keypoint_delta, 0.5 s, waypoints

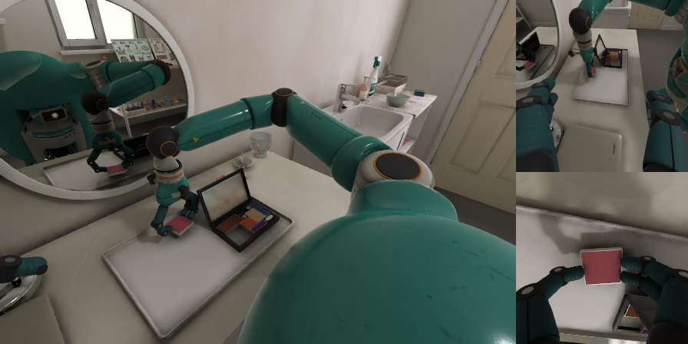R -191 461 472, 0 100 -1, 48 1 88, 46, tips 0 -32 130, 12 31 131, -12 31 131. L -283 211 198, 44 54 72, 82 8 -57, 126, tips 0 75 145, 12 -74 147, -12 -74 147. Base. Camera 1266, 2 52 85, 100 -4 0

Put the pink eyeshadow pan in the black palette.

R516483447513500509485500490t500506498i500495499m500495499 L500500500 B500500500
